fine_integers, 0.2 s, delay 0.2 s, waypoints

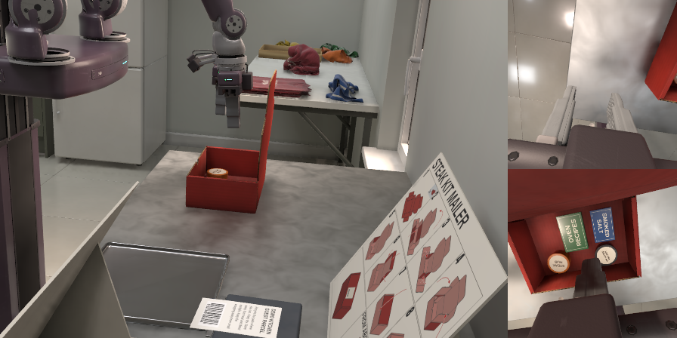R 445 -42 186, 9 0 -100, -1 -100 0, 0. L 376 237 151, 0 1 -100, 0 -100 -1, 40. Base. Camera 611 -1359 526, -8 94 -32, 99 11 6
44542,-4236,18614,-31350,103,-1470,0,37633,23725,15110,-31358,31,27,4003,0,0,0

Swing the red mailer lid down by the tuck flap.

45925,-3887,28704,-31276,70,-2839,50,37606,23736,15125,-31352,31,4,4003,55,58,7
